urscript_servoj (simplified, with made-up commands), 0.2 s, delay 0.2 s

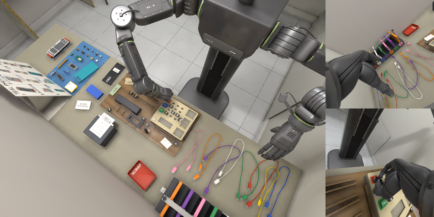R joints 87 43 -111 101 124 -62 -90, 403 -122 899, 0 0 -100, -66 75 0, 5, tips 15 26 90, 16 50 91, 6 37 54, -8 35 49, -18 34 44. L joints 133 89 -113 131 79 -77 43, 424 332 1130, 0 0 -100, -100 0 0, 81, tips 13 10 103, 18 -89 104, 3 -90 105, -11 -90 102, -24 -88 86. Torso joints 754. Base. Camera 711 111 1738, -28 -23 -93, -58 81 -3
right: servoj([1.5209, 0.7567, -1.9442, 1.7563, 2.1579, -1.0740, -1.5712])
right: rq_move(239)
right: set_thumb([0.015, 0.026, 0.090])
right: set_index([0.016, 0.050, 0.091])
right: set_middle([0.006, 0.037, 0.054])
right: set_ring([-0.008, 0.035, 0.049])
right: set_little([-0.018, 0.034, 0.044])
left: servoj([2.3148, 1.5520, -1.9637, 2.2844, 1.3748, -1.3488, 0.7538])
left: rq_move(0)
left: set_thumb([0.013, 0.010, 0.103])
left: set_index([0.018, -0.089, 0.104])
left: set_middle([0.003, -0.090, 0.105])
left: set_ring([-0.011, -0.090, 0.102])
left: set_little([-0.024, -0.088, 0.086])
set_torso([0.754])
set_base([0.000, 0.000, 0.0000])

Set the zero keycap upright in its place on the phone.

right: servoj([1.5807, 0.3324, -2.0473, 1.5507, 2.2361, -1.3249, -2.0428])
right: rq_move(255)
right: set_thumb([0.015, 0.030, 0.089])
right: set_index([0.016, 0.046, 0.090])
right: set_middle([0.006, 0.037, 0.055])
left: servoj([2.3065, 1.5552, -1.9582, 2.2871, 1.3727, -1.3466, 0.7542])
set_torso([0.755])
set_base([0.000, 0.000, 0.0001])
